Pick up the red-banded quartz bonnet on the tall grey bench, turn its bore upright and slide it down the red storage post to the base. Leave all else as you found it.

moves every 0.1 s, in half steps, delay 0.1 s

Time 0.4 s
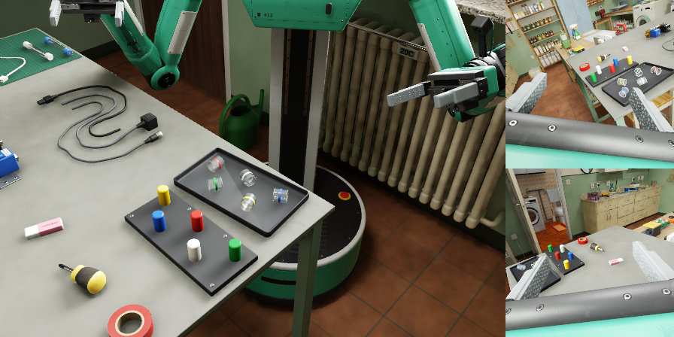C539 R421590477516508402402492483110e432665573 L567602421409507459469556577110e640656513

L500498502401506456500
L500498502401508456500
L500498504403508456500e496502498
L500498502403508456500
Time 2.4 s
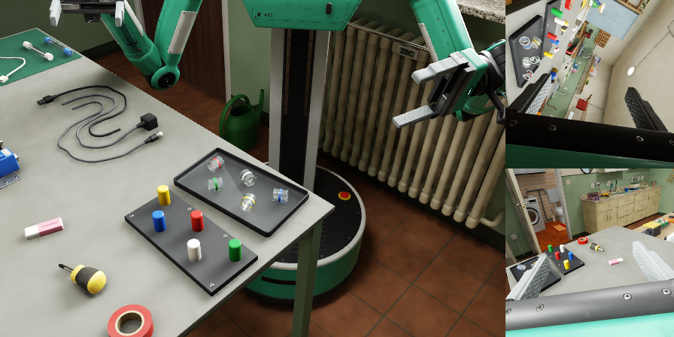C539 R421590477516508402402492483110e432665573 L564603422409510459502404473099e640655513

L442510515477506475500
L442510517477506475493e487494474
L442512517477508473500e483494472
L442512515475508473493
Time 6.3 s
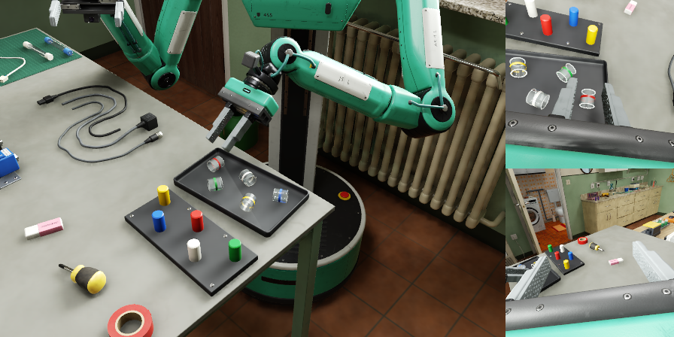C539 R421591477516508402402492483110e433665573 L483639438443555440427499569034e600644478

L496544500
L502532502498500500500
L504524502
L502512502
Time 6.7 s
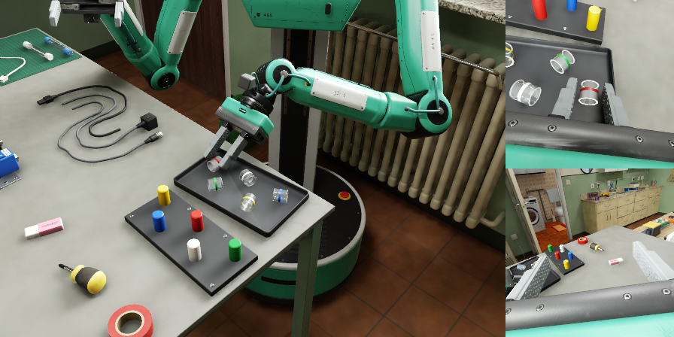C539 R421591477516508402402492483110e433665573 L482648437443555439427500569034e601648482

hold
hold
L502498502500500500495
hold
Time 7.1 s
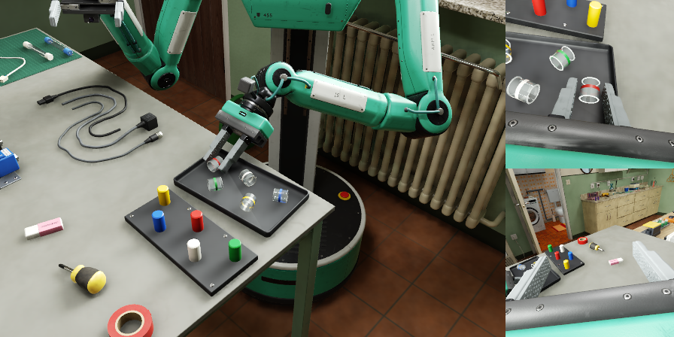C539 R421591477516508402402492483110e433665573 L482649437443555439427500569033e601649483

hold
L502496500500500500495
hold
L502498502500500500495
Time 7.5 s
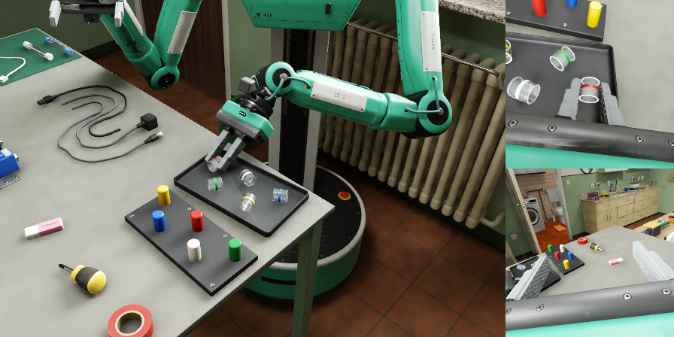C539 R421591477516508402402492483110e433665573 L482649437443555439427500569025e601648483

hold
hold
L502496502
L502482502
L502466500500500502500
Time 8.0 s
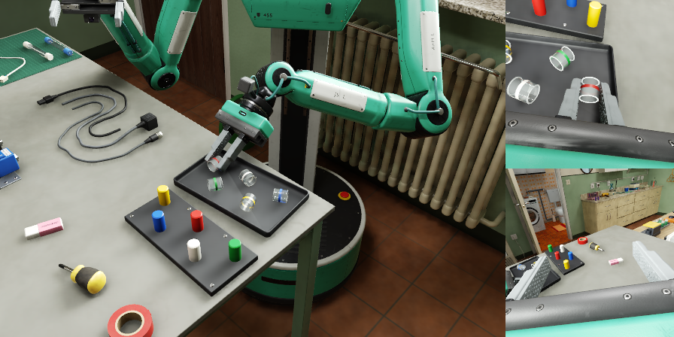C539 R421591477516508402402492483110e433665573 L482649437443555439427500569024e601648483

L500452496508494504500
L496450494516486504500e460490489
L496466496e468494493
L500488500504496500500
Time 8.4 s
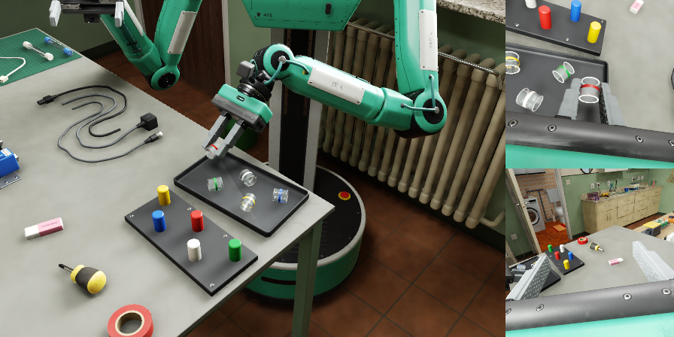C539 R421591477516508402402492483110e433665573 L481639436445558440424493564025e596646480

hold
hold
L502492498508494502500
L500484492516486504500
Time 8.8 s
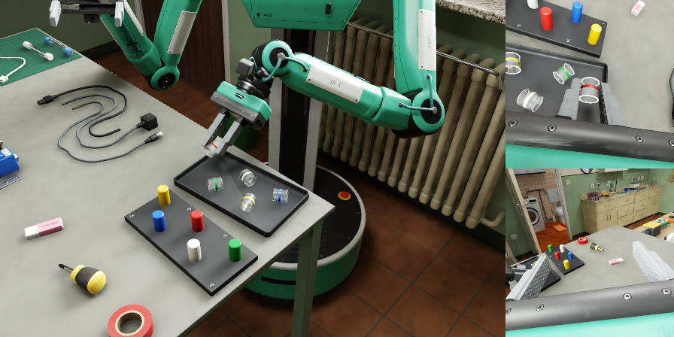C539 R421590477516508402402492483110e433665573 L481638435446560440422491562024e594646479

L500480486522480506500
L500482482524476509500
L500482480526476509500
L500482480526476507500
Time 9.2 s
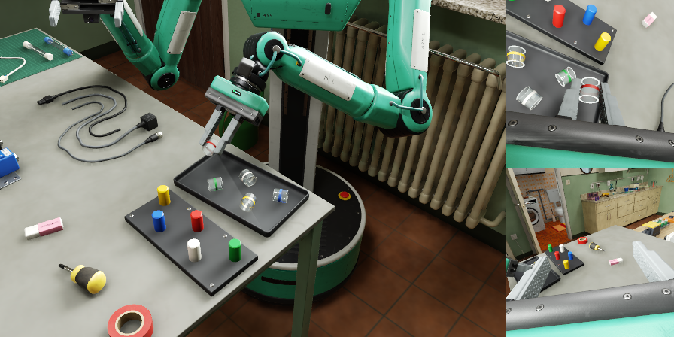C539 R420591477516508402402492483110e433665573 L481635432451566443415478547024e588645479

L500484478528476507500
L500486478528476509500e454492503
L502488478526476509500
L500490478526476507500
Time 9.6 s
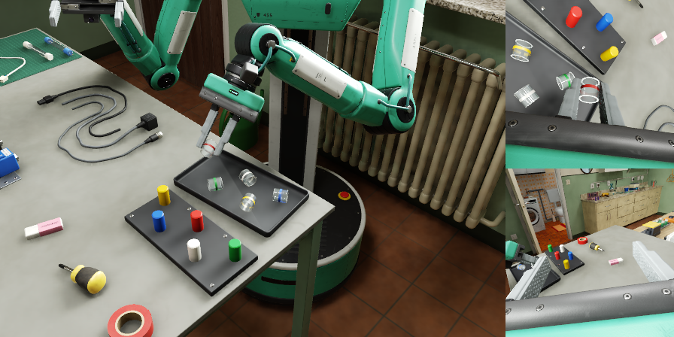C539 R420591477516508402402492483110e433665573 L480632427457575450410465525024e578643479

L501490476526476507500
L501492476526476507500
L501492476526476509500
L501494476526476509500
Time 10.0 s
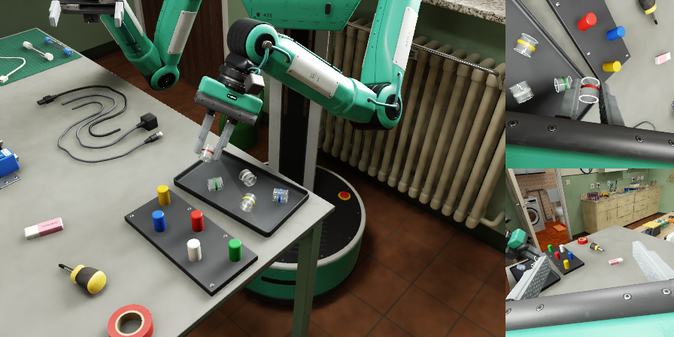C539 R420591477516508402402492483110e433665573 L480630421461583459410457497024e569639478

L501494476528476507500
L501494476528476507500e482468480
L499494476526476509500e495464472
L501496476526476509500e499464470
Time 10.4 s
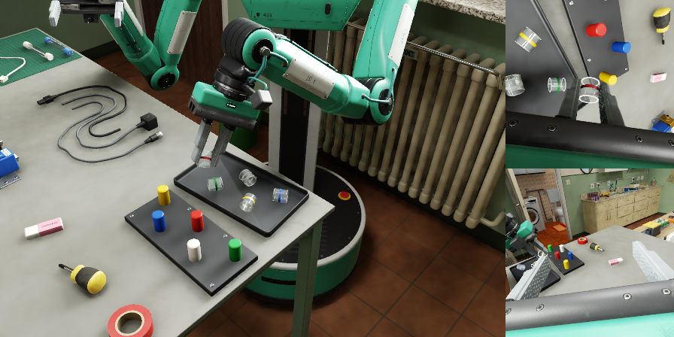C539 R420591477516508402402492483110e433665573 L479630416463588469414455474024e564635476

L501496476526476507500e499466474
L501496474526476507500e499464474
L501498476526476509500e492468482
L501498476526476509500e488474490
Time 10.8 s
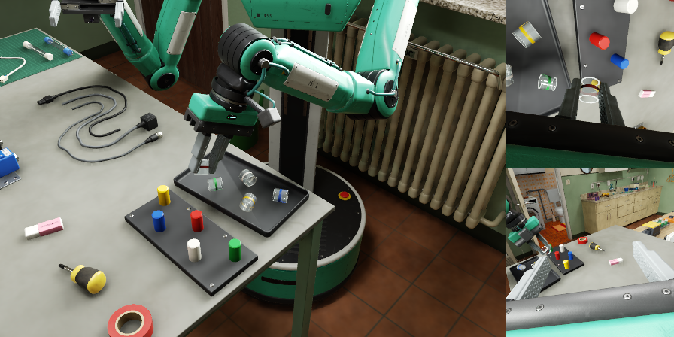C539 R420591477516508402402492483110e432665573 L479629410463591480424458450024e564627470

L498500478526476509500e494468482
L499500476526476509500e496468482
L501500476526478509500
L500502478526478509500
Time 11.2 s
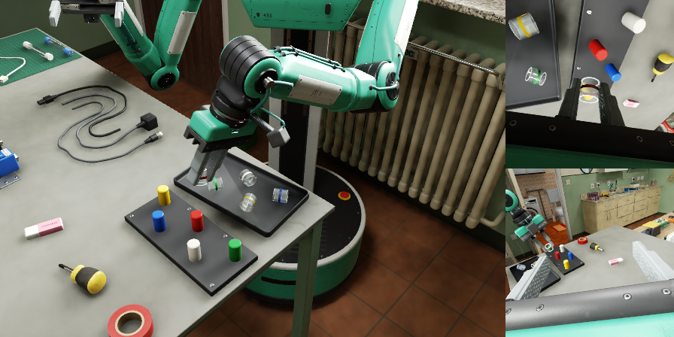C539 R421591477516508402402492483110e433665573 L478630403459591494440468427024e562619466

L500502478526476507500
L501504476526476507500
L499506476526476509500
L498508478526476509500
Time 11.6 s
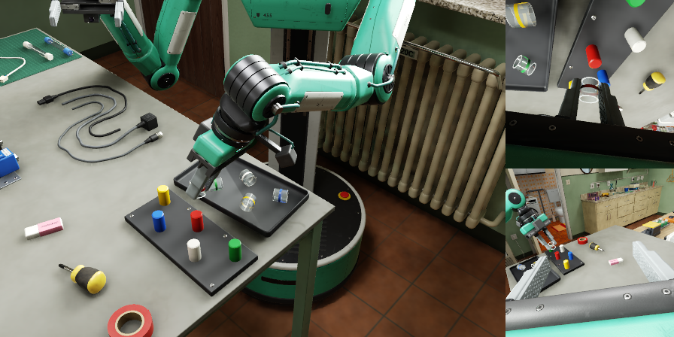C539 R421591477516508402402492483110e433665573 L478631398455589503454479414024e559615465

L500508480526476509500
L500510482526476507500
L500510486520480504500
L502508494514488504500
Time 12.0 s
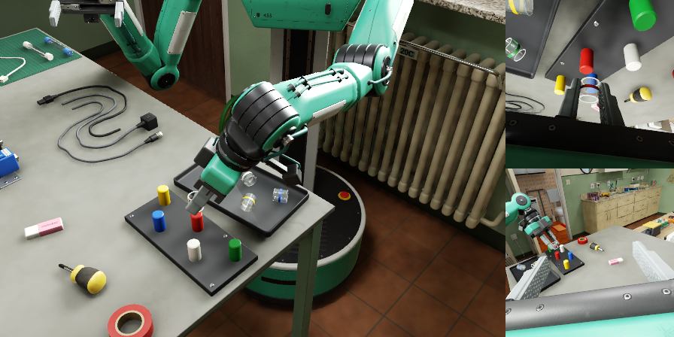C539 R421591477516508402402492483110e433665573 L477634393448585512471496404024e556609463

L504504498506494504500
hold
hold
hold
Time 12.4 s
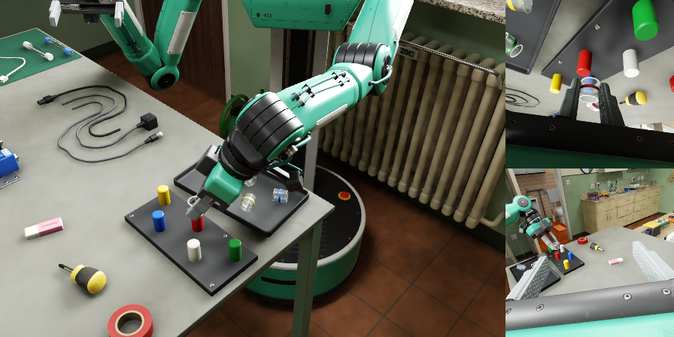C539 R421591477516508402402492483110e433665573 L477635393446583513475499403024e556608463

L502498512
L500500520
L502508518
L502514510502500500500
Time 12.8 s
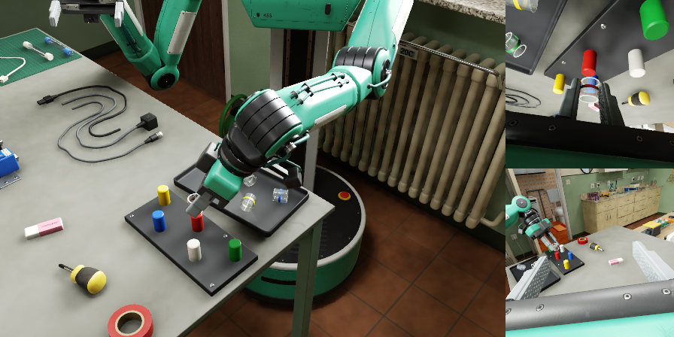C539 R421591477516508402402492483110e433665573 L477635395446583513475499403024e556611464

L502518504
L502518504
L504520504
L504522502
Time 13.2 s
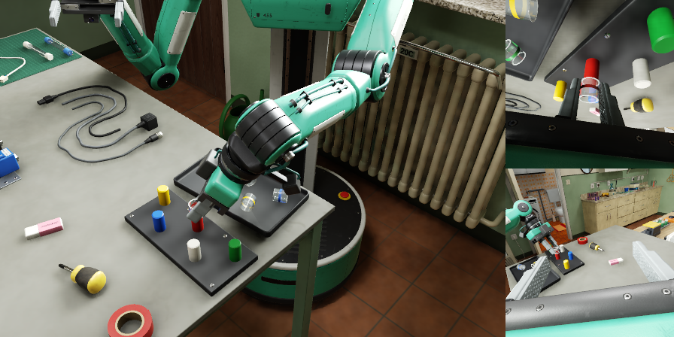C539 R420591477516508402402492483110e433665573 L477640395446583513476500403024e556613465

L504526502
L504526502
L504522502
L504518502
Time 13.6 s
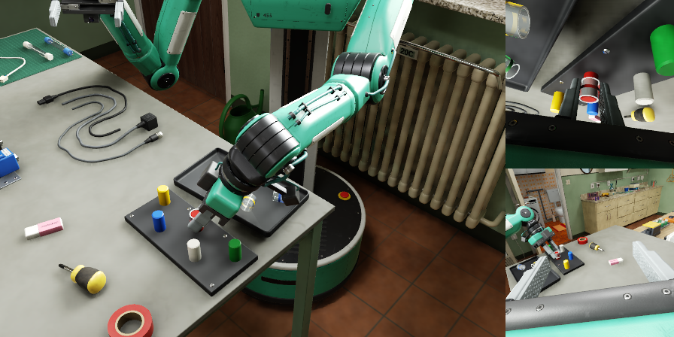C539 R420591477516508402402492483110e433665573 L477646395446583514475500403024e557615466

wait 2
L504500502
hold
L504500502500500500518
hold
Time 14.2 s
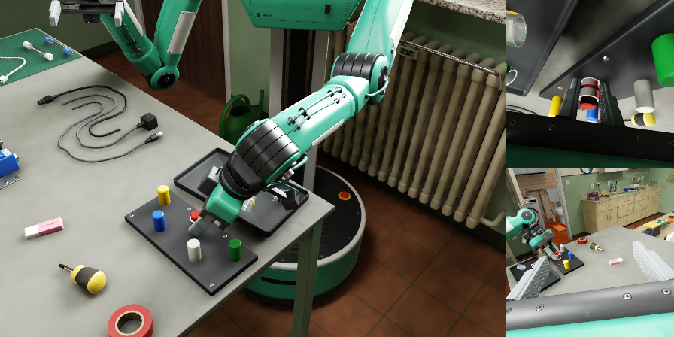C539 R421591477516508402402492483110e433665573 L477647395446583513475500403024e557615466

hold
L502498504
L502496504498500500504
L504482504
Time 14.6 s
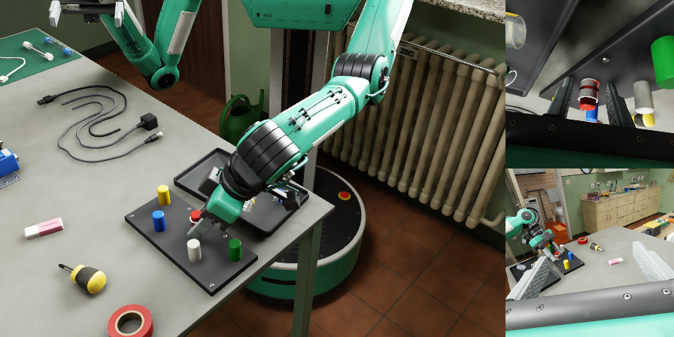C539 R421591477516508402402492483110e433665573 L477648395446583513476500403042e557615466

L508462500500500500514
L518438496
L526420497500500500520
L532412495
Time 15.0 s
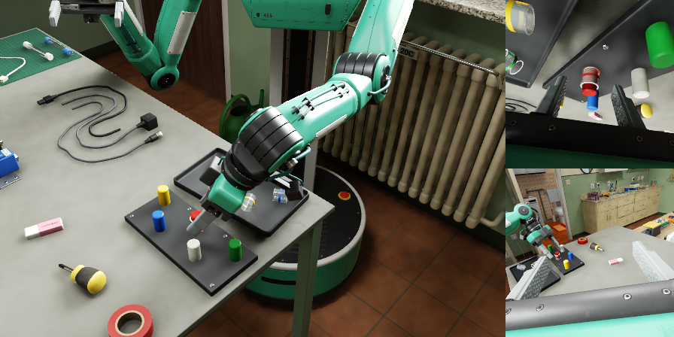C539 R420591477516508402402492483110e433665573 L479640395446583513476500403060e558614465

L536414493500500500510
L532430495
L522450498
L512476500
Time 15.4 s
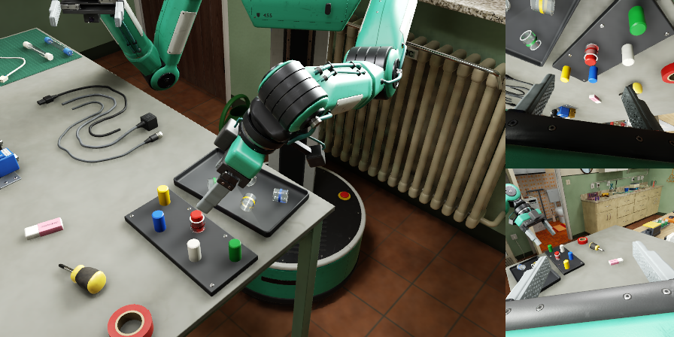C539 R421591477516508402402492483110e433665573 L485623393446584513476499403090e561609461

L506490500
hold
hold
hold
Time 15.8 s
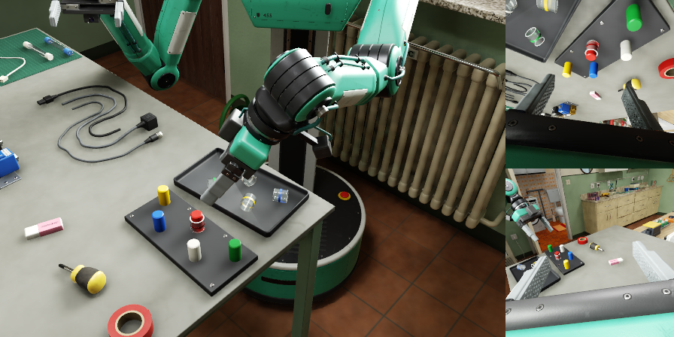C539 R420591477516508402402492483110e433665573 L487620393447583513476500403090e561608461

hold
hold
hold
hold
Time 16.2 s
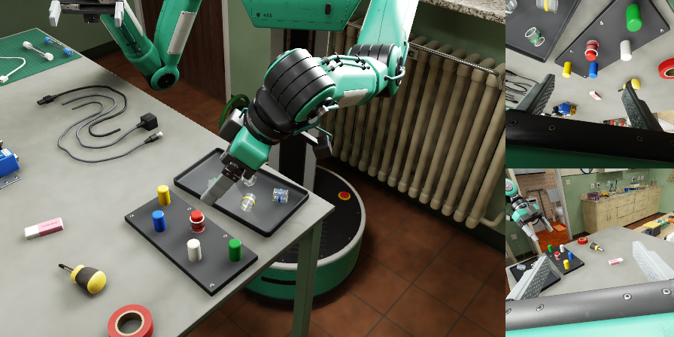C539 R421591477516508402402492483110e433665573 L487620393447583513476500403090e561608461

hold
hold
hold
hold
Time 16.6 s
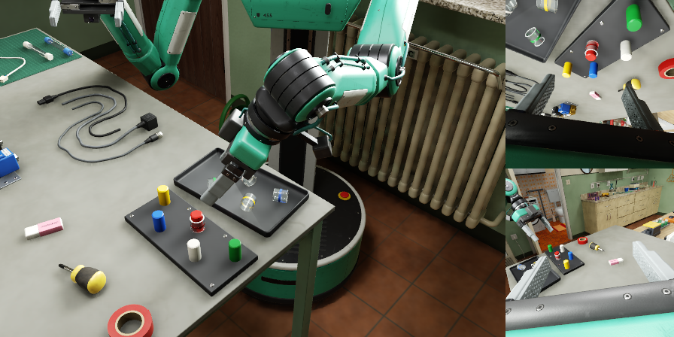C539 R421591477516508402402492483110e433665573 L487620393447583513476500403090e561608461

done
